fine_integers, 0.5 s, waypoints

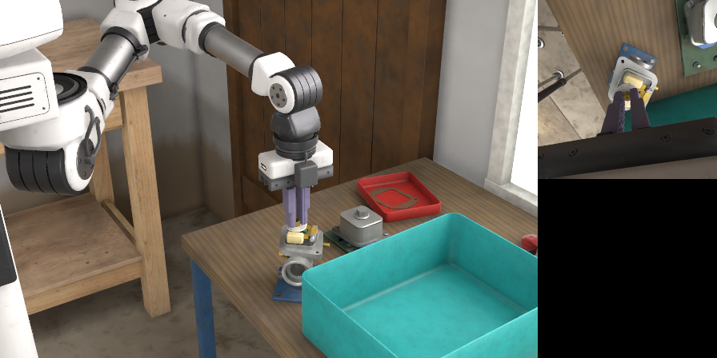R 588 -116 134, 0 0 -100, 100 -9 0, 10. Base. Camera 25 -997 758, 44 76 -47, 86 -52 -3
58752,-11626,13423,-23241,-21135,95,1000,0,0,0

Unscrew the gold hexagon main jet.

58778,-11590,13382,-23273,-21085,-3,2500,-21,16,2
